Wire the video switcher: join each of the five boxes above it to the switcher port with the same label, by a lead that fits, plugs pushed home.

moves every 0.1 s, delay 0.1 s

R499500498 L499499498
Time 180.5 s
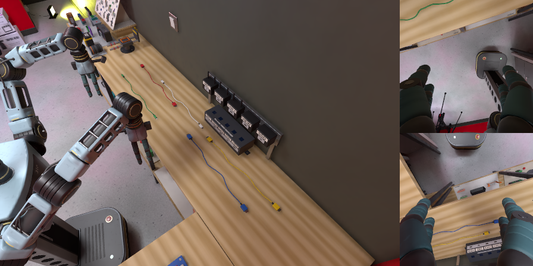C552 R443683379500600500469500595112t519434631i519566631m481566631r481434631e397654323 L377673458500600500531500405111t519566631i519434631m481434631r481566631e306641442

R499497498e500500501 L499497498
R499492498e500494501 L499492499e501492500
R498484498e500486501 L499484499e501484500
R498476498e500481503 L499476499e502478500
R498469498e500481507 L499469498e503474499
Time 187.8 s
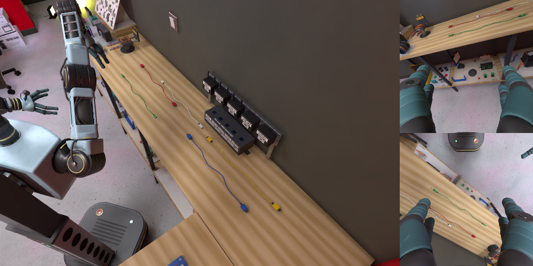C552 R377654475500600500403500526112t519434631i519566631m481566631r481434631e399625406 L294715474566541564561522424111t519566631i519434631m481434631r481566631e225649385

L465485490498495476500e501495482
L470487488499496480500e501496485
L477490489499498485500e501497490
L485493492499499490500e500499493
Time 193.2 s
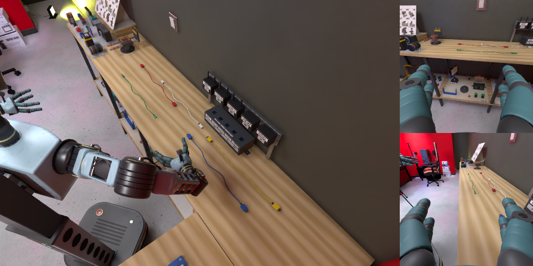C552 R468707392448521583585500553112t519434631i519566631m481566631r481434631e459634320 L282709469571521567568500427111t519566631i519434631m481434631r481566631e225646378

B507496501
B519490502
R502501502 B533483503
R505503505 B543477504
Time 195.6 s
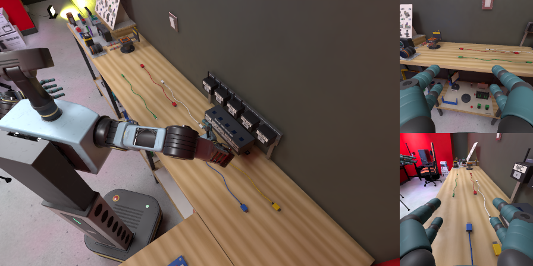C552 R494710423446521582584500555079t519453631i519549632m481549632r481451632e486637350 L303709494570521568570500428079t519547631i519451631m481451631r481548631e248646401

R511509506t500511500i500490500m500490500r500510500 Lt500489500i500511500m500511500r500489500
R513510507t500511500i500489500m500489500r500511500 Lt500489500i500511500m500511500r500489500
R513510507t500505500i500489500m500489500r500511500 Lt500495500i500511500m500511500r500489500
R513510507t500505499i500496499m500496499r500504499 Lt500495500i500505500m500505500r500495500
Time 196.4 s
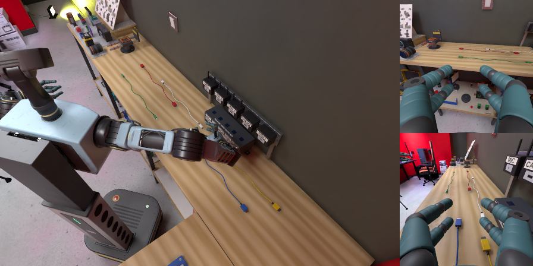C552 R503717428446521582583500555036t519474630i519526630m481526630r481474630e492647355 L303709494570521568570500428035t519526630i519474630m481474630r481526630e248646401

R510509505t500496501i500504501m500504501r500496501 Lt500504501i500496501m500496501r500504501
R510509505
R509508505
R508508505
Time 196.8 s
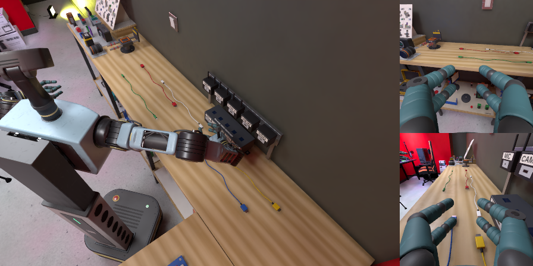C552 R506720430446521582584500555041t519471631i519528631m481528631r481472631e493652357 L303709494570521568570500428041t519529631i519472631m481472631r481528631e248646401

R507507504 Lt500501500
R506507503
R505506502
R505506502
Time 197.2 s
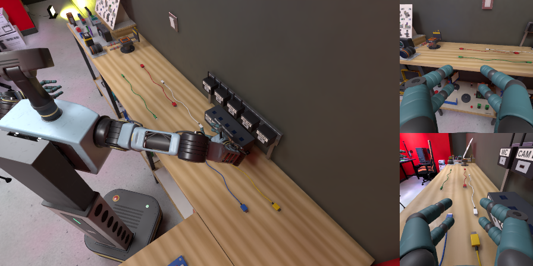C552 R509723431446521582584500555043t519470631i519529631m481529631r481471631e494655358 L303709494570521568570500428043t519530631i519471631m481471631r481529631e248646401

R505505502
R503504502
hold
hold
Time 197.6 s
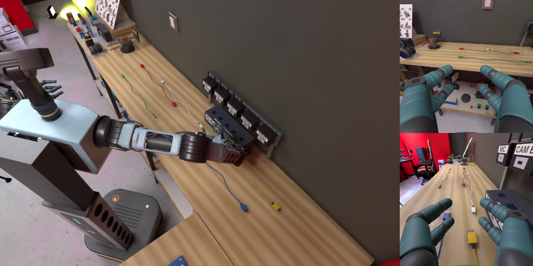C552 R510724432446521582584500555043t519470631i519529631m481529631r481471631e495657359 L303709494570521568570500428043t519530631i519471631m481470631r481529631e248646401

hold
hold
hold
R499499499 L499500500
L498501500
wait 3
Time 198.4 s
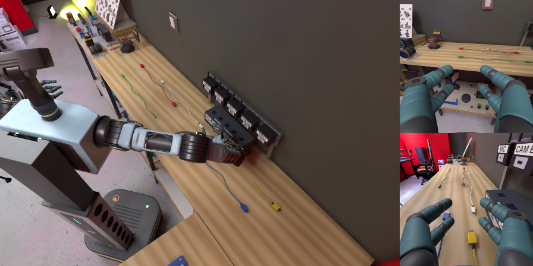C552 R510724432446521582584500555043t519470631i519529631m481529631r481471631e495657359 L302709494570521568570500428043t519530631i519471631m481470631r481529631e248647401

R505507503500499500500t500505500i500496500m500496500r500504500
R510517507500498500500t500511498i500483496m500483496r500517496
R510527508500497500500t500504500i500496500m500496500r500504500
R506532505500497500500t500515495i500477492m500477492r500523492
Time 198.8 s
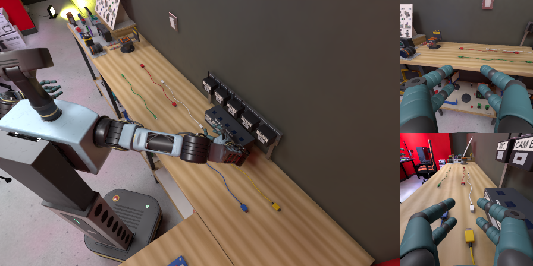C552 R513729434445521581582500557026t519477630i519520630m481520630r481480630e496664362 L302709494570521568570500428043t519530631i519470631m481470631r481529631e248647401

R502531502t500497501i500505502m500505502r500495502
R500526500i500507502m500507502r500493502
R499516499
R499508499t500497501
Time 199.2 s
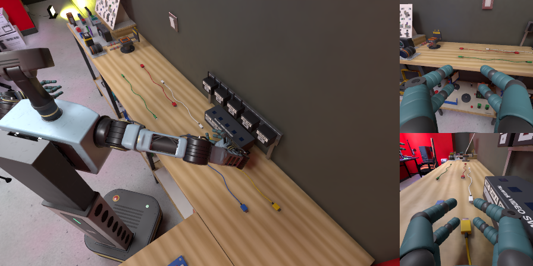C552 R513738435443520580581500558031t519476631i519523631m481523631r481477631e497672366 L303709494570521568570500428043t519530631i519471631m481470631r481529631e248647401

hold
hold
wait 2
R500501499
R500504499
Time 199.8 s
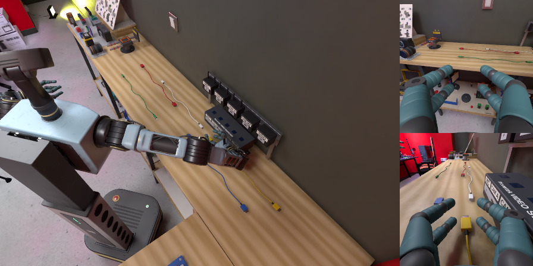C552 R513739434443521580582500558034t519475631i519525631m481525631r481475631e497673366 L302709494570521568570500428043t519530631i519471631m481470631r481529631e248647401

R499506499
R499507500
R499507500
R500506500
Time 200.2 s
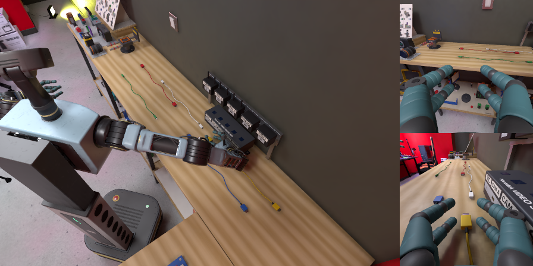C552 R513741434443521580582500558034t519475631i519525631m481525631r481475631e497675367 L302709494570521568570500428043t519530631i519471631m481470631r481529631e248647401

R499506499
R500507499
R500507499
R500507500
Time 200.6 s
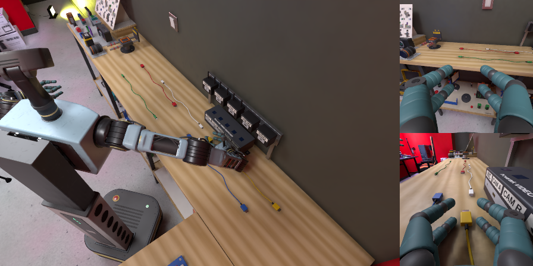C552 R513744434443521580582500558034t519475631i519525631m481525631r481475631e496677368 L302709494570521568570500428043t519530631i519471631m481470631r481529631e248647401

R500499499
hold
R500499500
R500500500
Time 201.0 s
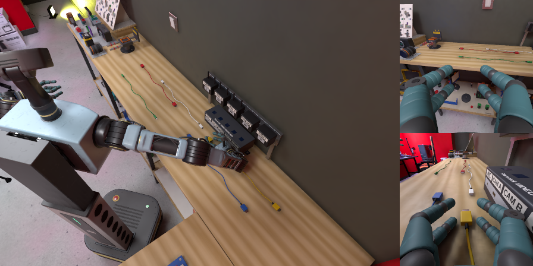C552 R513744434443521580582500558034t519475631i519525631m481525631r481475631e496677368 L302709494570521568570500428043t519530631i519470631m481470631r481529631e248647401

hold
hold
R499500500500499500500t500503500i500497500m500498500r500502500
R498500501t500507500i500494500m500494500r500506500
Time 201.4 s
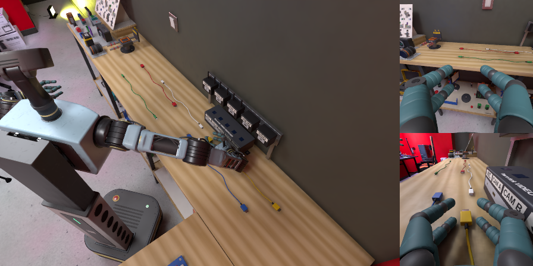C552 R513744434443521580581500558033t519475631i519524631m481525631r481475631e496677368 L302709494570521568570500428043t519530631i519471631m481470631r481529631e248647401

Rt500512496i500482494m500482494r500518494
Rt500527488i500461479m500460479r500540479
Rt500537475i500450457m500450457r500550457
Rt500530478i500461461m500451453r500549453
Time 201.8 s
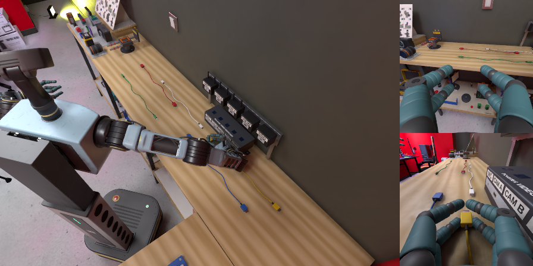C552 R513744435443521579581500559000t519493626i519502623m481515629r481485629e496677368 L302709494570521568570500428043t519530631i519471631m481470631r481529631e248647401

Rt500522484i500470473m500454461r500546461
Rt500517489i500477482m500459470r500541470
Rt500512493i500483488m500465478r500535478
Rt500506497i500491494m500472485r500528485
Rt500500499i500499499m500480491r500520491
Rt500494502i500508503m500489496r500511496
Rt500488504i500516506m500499500r500502500
Rt500490504i500515506r500501500
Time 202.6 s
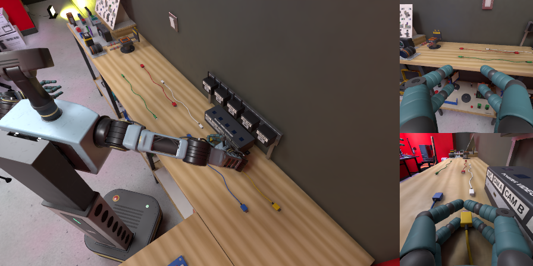C552 R513744435443521579581500559001t519488627i519505625m481516630r481484630e496677368 L302709494570521568570500428043t519530631i519470631m481470631r481529631e248647401

Rt500511495i500486492m500473486r500527486
Rt500530481i500461468m500455465r500545465
Rt500535474i500457456m500450451r500550451
Rt500506498i500484491m500451452
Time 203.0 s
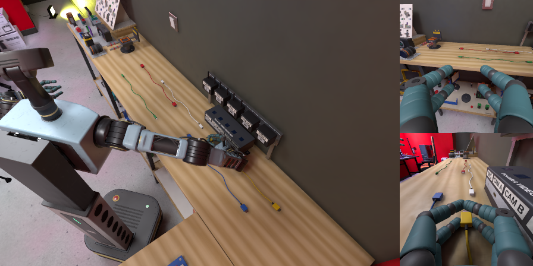C552 R513744435443521579581500559000t519493624i519501621m481515630r481485630e496677368 L302709494570521568570500428043t519530631i519471631m481470631r481529631e248647401

Rt500478507i500523509
Ri500525509
Ri500525508
Ri500516504
